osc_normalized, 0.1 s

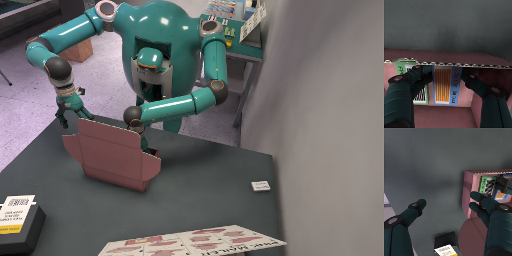R 485 -172 934, 8 8 -99, 0 100 8, 84, tips 0 -51 146, 12 50 147, -12 49 147. L 492 61 825, 0 -1 -100, 4 100 -1, 49, tips 0 31 145, 12 -35 146, -12 -35 147. Base. Camera 1017 300 1558, -73 -6 -68, -19 97 12

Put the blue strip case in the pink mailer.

[0.000, 0.000, 0.000, 0.000, 0.000, 0.000, -0.33, 0.000, 0.000, 0.000, 0.000, 0.000, 0.000, 0.000, 0.000, 0.000, -0.002, 0.001, -0.004, 0.000, 0.000, 0.000, 0.45, 0.000, 0.000, 0.000, 0.000, 0.000, 0.000, 0.000, 0.000, 0.000, 0.000, 0.000, 0.000]
